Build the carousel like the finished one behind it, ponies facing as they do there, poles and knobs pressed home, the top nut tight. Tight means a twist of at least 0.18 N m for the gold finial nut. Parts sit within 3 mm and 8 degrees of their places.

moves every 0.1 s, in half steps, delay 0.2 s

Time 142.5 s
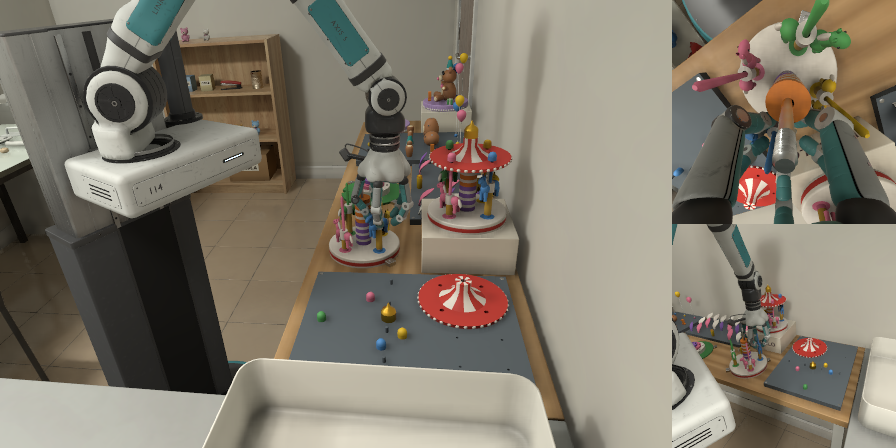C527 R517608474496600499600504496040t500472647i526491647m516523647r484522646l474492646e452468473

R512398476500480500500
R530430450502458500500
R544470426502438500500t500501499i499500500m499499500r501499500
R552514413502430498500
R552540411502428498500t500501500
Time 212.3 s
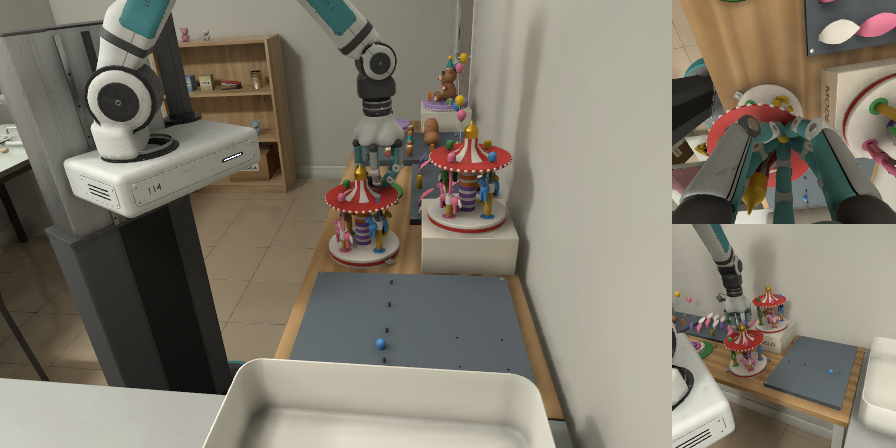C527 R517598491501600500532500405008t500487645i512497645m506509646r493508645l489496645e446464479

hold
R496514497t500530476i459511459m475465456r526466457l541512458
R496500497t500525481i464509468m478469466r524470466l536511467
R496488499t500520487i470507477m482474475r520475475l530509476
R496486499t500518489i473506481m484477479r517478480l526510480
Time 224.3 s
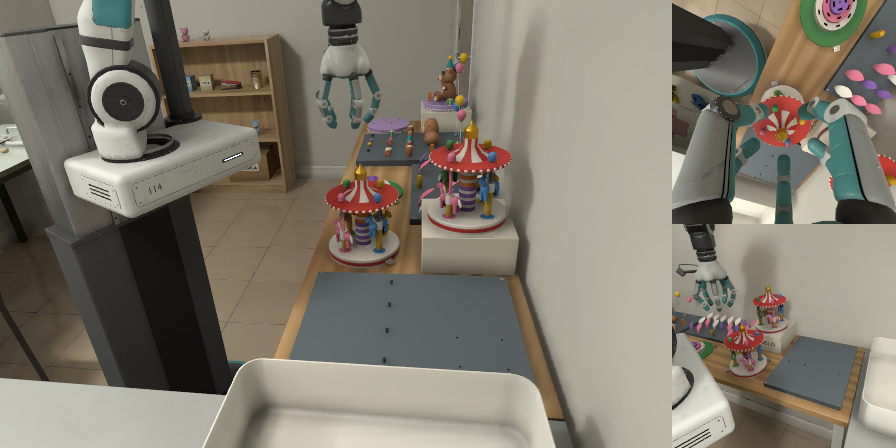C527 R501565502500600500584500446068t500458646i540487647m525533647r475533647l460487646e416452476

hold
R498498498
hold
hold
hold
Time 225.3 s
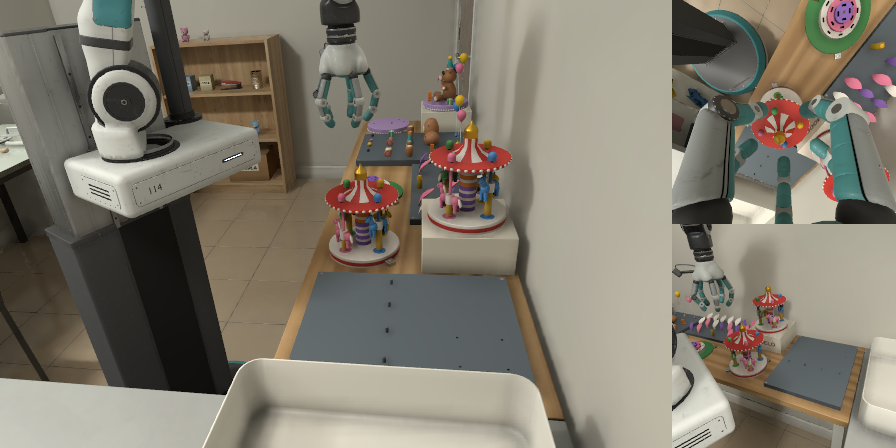C527 R501565503500600500585500448070t500457646i541487647m525534647r475534647l459487646e416452476

done
